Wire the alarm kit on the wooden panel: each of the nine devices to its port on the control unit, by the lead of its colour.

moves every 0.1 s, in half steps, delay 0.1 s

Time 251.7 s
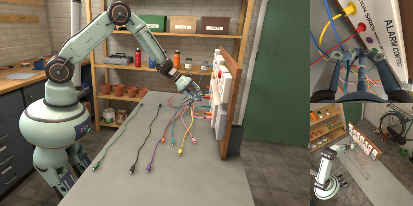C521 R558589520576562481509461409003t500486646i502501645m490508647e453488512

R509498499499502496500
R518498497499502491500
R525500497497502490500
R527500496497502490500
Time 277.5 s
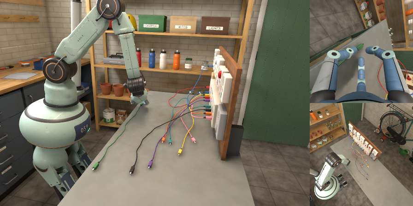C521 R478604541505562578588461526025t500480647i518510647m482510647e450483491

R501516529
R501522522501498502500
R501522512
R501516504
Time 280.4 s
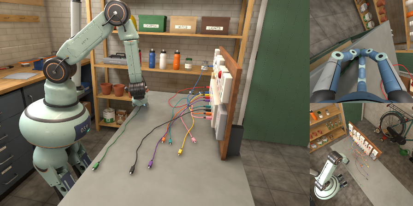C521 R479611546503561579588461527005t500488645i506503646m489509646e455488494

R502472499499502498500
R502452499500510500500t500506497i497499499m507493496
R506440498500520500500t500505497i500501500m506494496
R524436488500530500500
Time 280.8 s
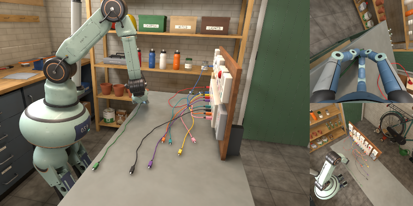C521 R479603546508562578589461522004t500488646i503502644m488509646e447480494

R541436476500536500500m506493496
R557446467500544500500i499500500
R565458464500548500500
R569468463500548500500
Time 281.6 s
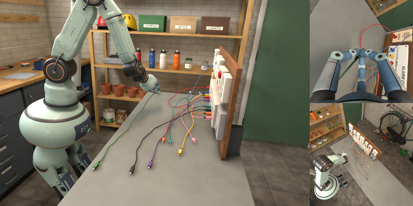C521 R506585532554561557584461462004t500488645i504502644m488508646e432469494

R566488465497548500500
R566490465499548498500m509490494
R566492468499548498500i498499499
R562494470497544500500
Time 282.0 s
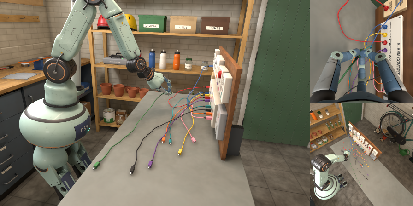C521 R521582523571561534565461435004t500488645i503502645m488508646e432469497

R559496473498540501500
R556498475500534500500
R556500475499532498500
R554502476497532500500
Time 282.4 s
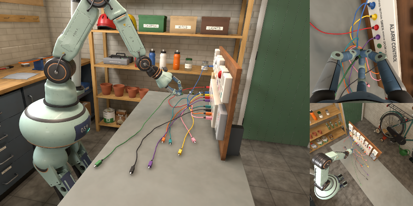C521 R534581517578562513544461419004t500488645i503502645m489508646e437472500

R554506479497532500500
R558510478499532498500
R561516479499530498500
R556522482500526500500t499509495m510490493
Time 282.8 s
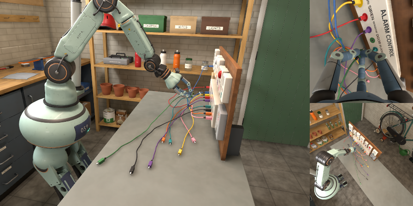C521 R546582511578562494524460411004t500488645i503502645m489508646e445478503

R547526486500520500500
R537524491500512500500
R528518495t499506497i499499500m508490494
R515510497499502498500t499505498i500500501m506492496
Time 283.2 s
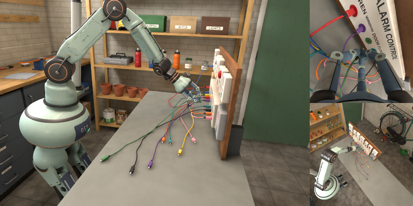C521 R556588509577562484514461409004t500488645i503502645m489508646e452485505

Rm506492495
hold
hold
hold
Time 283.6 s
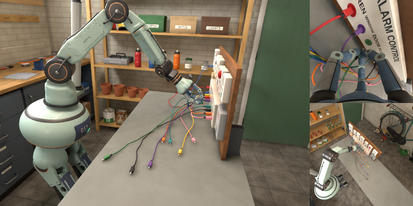C521 R557588508577562484513460409005t500487646i504502645m488508646e452486505

hold
R506500498500500497500
R515500497499498496500
R520502498498498494500
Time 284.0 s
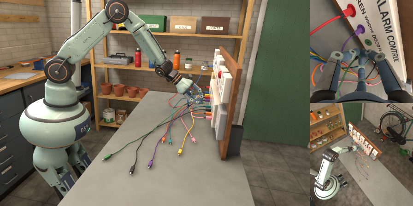C521 R558588508578561484512460409005t500487646i504502645m488508646e453487505

R522502497498498494500
R518502494498500494500
R515500497499500496500
R513500498
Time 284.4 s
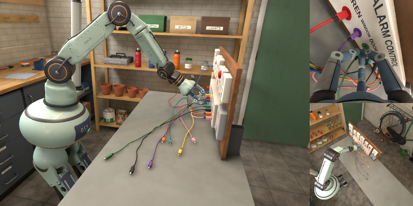C521 R563589507581557484511458410005t500487646i504502645m488508646e455489505

R510500497
R509500499
R509500499t499507496i500499499
Rt499508496i499499499m507492495
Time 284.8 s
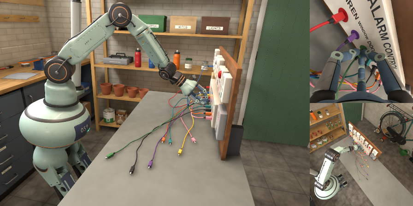C521 R564588507581557484511458410005t500487646i504502645m488507646e456490504

Rt499509495i498498498m509491494
hold
Rt499508496
Rt499510495i497497498m511490493
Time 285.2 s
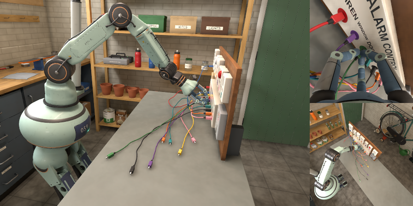C521 R565588507581557484511458410004t500488645i504502645m488507645e456490504

R508504497t499511494i495496497m512489492
R512506496t499512494m513489492
R512506496t499512494
R515506497t499512494m513489491
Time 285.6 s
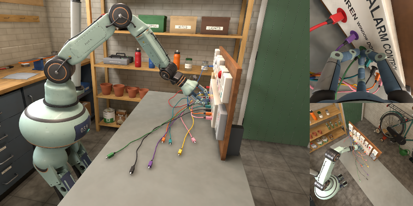C521 R565589507581557484511458410004t500488645i504502644m488507645e457491504

R515508497
hold
hold
R506506498
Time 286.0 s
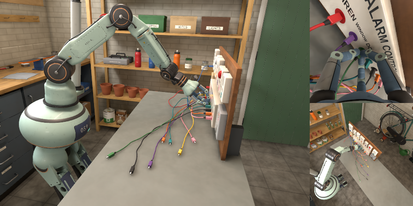C521 R566589507581556484511458410004t500488645i504502644m488507645e457491504

Rt499514493i494495497m515488490
R510506497t499515492i492495496m516487489
R512506496t499515491i492494495m517487488
R514508495t499515491
R515508497t499515491i493495496
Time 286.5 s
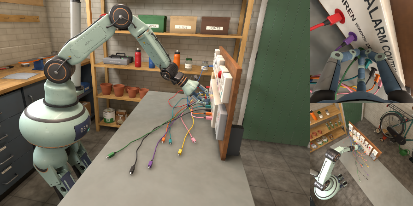C521 R567588507581556484511458410003t500488645i503501644m488507645e457491504

R515508497t499515492
Rt499515492i494496497
Rt500512494i486493490m517490490
hold
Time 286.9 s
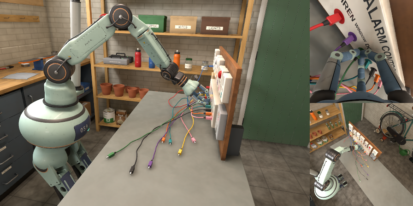C521 R567588506581557484511458410003t500488645i503501644m488506645e458491504

Rt500510496i490495493m513493493
R506510498t500503499i498499499m504497498
R502510499t500499500i503501502m499500500
R500510500t500497500i505502502m496500500
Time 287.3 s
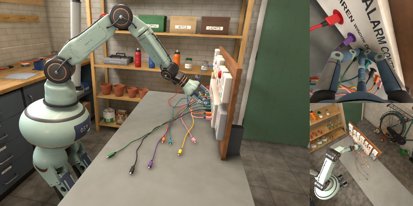C521 R567588506581556484511458410003t500487645i502501643m488508645e458491504

R496508501t500495500i506503502m495501500
R491504501t500492500i514509502m493502500
R488496504t500493501i515510502m494503501
R482484506t500497501m498501501
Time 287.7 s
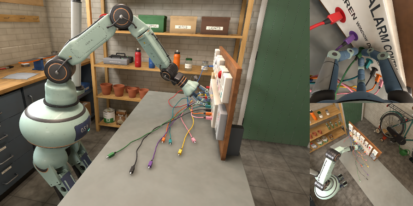C521 R566589507581557484511458410021t500480646i513508645m482510646e457491504

R476472505i505503501
R470460506i500500501
R461452508500502500500m501500500
R447448501500512500500
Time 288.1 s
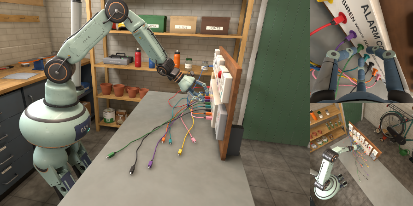C521 R559581508581556484511458410026t500479647i518511647m482510646e450483504

R433448489500522500500
R418456467501534502500
R409470444501546502500
R404478433501554502500
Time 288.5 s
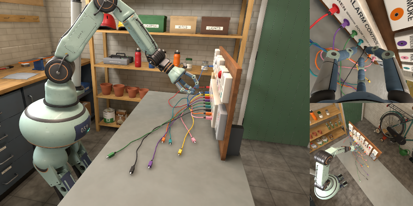C521 R541571501575557466489459409025t500479647i518510647m482510646e438473504

R403484429501558502500
R409488430501560502500
R412490428501562502500
R418492429501562502500
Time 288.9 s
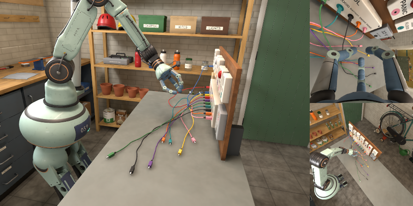C521 R521568485554558439452461421025t500479647i518510647m482510646e431469504

R418492429501562502500
R419494430500562503500
R421496431500562503500
R422498428501560502500
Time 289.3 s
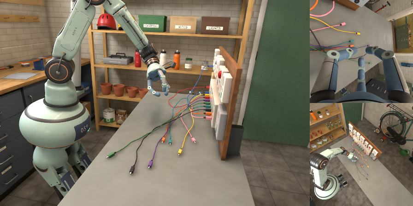C521 R502567469521560423423461449025t500479647i518510647m482510646e430468501

R420500425500560500500
R416502422500562500500
R415504421501562502500
R417510421501558502500
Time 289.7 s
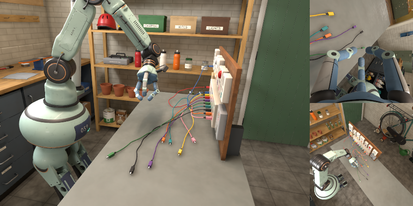C521 R483567452486561422409462487025t500479647i518510647m482510646e431469496

R418516423501554502500
R428526433501546502500
R439536445501538502500
R463546465500528500500
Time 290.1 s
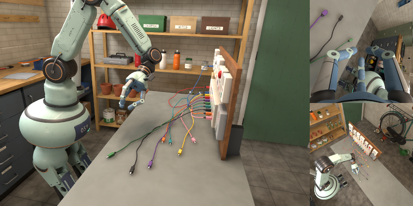C521 R467573438460562433410461518025t500479647i518510647m482510646e434471488

R483554483500522500500
R497546495498514501500
R499536498
R500518500500502500500
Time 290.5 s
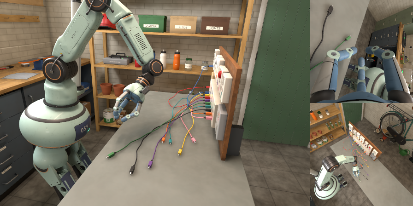C521 R464583435452561437413460528025t500479647i518510647m482510646e442477484

hold
R500500500
hold
hold
R502510496
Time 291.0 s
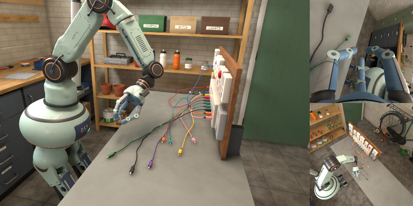C521 R464584435452561438413461529025t500479647i518510647m482510646e442477484

R503520490
R506530484
R506536481
R508546477
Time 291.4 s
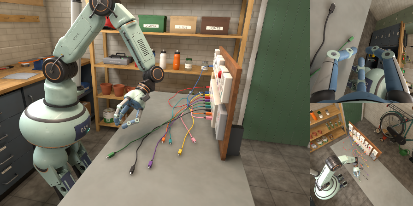C521 R465590432451561438413460529025t500479647i518510647m482510646e446481482

R510550476
R507546478
R506542484
R503534490
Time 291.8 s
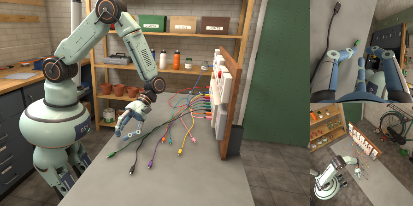C521 R467600428451561438413460529025t500479647i518510647m482510646e453488478

R501524494
R500512497
R500504500
hold
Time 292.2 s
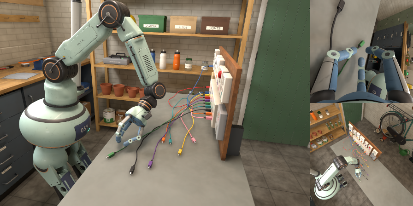C521 R467603427452561438413461529025t500479647i518510647m482510646e455490477

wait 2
R495500493
R491502487
R483504480502498499500
R481506477
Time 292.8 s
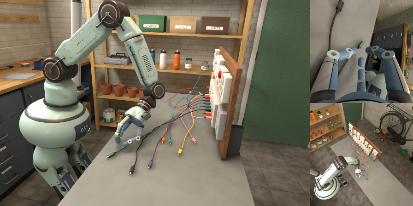C521 R466603425452562438413461528025t500479647i518510647m482510646e454490476

R479508473500498500500
R479514473500498500500
R483518480
R488520486500498500500
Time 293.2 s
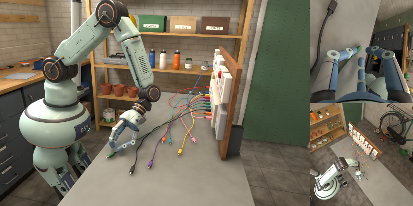C521 R461606419453562437412461527025t500479647i518510647m482510646e453491472

R495520493
R499516498
hold
R500502500
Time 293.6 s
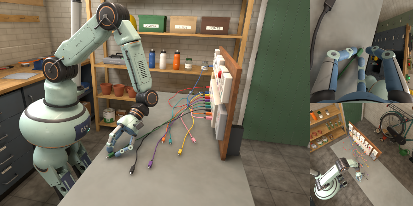C521 R460610418453562437412461526025t500480646i518510647m482510646e455493471

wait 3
R499502498t500504500i495497500m504498500
R499504498
R499504498t500504500
R499504498t500504500i495497499m504498500
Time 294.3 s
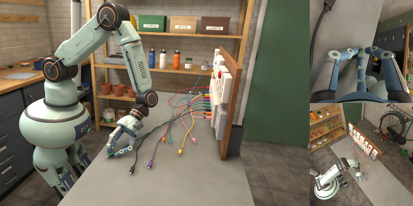C521 R460610418454562437412461526017t500484646i514508647m485509646e455493471

Rt500504501i495497500m504498501
R500504500m504498500
Rt500498501i496497500m499500500
Rt500497500i495497500
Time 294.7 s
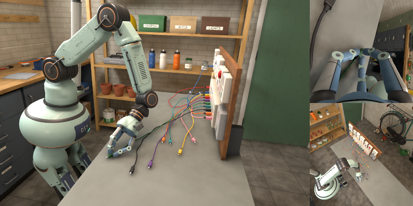C521 R460610418454562437412461526010t500488647i509506647m487509648e455493471

Ri495497500
Rt500501500i498499499m502497499
Rt500505499i496498496m506495497
Rt500508497i492496494m511492495
Rt500508496i491495494m512492494
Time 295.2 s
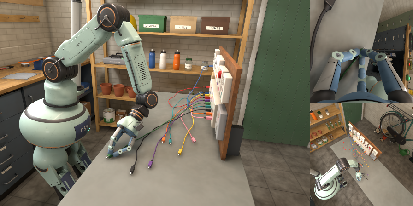C521 R460611418454562437412461526005t500488646i505503645m488509647e455493471

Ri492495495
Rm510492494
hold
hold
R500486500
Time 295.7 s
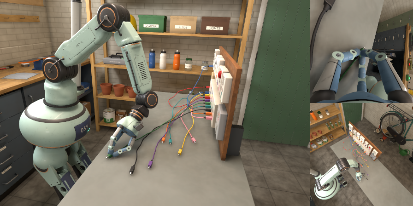C521 R460611418454562437412461526005t500489646i505503645m489509647e455494471

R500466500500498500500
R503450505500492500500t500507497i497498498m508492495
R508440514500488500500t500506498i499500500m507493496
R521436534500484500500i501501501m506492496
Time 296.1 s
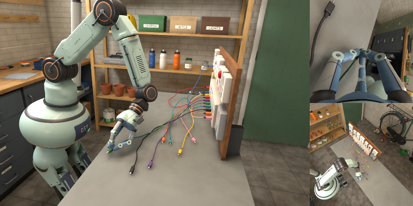C521 R461600419457562434410461521002t500489646i502501643m489509647e449486474

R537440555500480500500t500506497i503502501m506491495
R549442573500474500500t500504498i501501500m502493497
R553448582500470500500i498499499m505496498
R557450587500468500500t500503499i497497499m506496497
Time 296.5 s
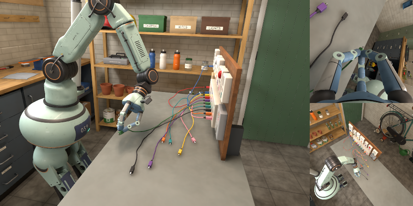C521 R471588434471562427408461504002t500490646i503503644m489506646e442477486

R558454589498466501500t500505498i496497498m508496496
R559458590501464502500i495496497m508495495
R561460589501464502500t500507497i494496496m509494495
R561462589500464500500t500507496i493495495m510494494
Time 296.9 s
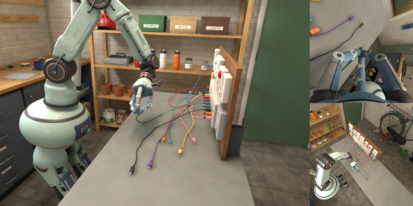C521 R485578454491562422411460479001t500490646i502502644m490506646e436472497

R559464590500462500500
R559466590500462500500i494495496
R560466592502460499500m510493494
R562468591502460499500t500507497
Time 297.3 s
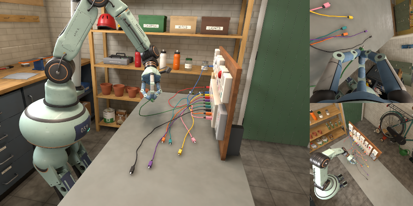C521 R498570475514562423420461454000t500490645i502502644m490507646e432470504

R561468589500460500500
R562468591500458500500
R562468591502458499500
R562468591502460499500
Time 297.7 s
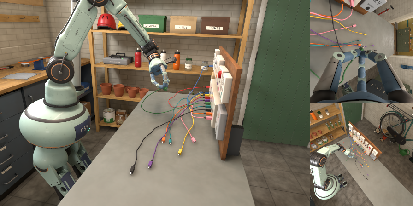C521 R512563495537562431438461432000t500490646i502502644m490507646e430469509

R562470588500460500500
R564472590500460500500
R566472590502460499500
R566472590502460499500
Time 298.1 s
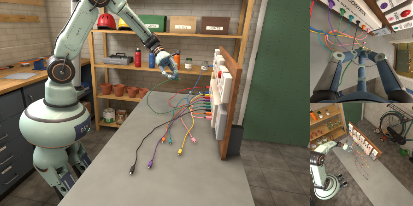C521 R527556516556562445461461417000t500490646i502502644m490507646e430470513

R567474587500462500500
R571474587500462500500
R573476586502464499500
R573480583502466499500
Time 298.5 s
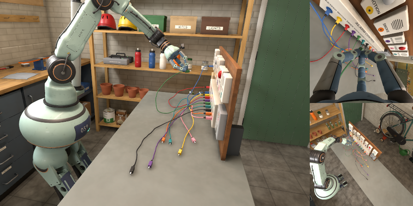C521 R542550535569562462485460409000t500490646i502502644m490507646e434473517

R577484581500468500500
R577490571500472500500
R573500554502478499500
R566512527502482499500
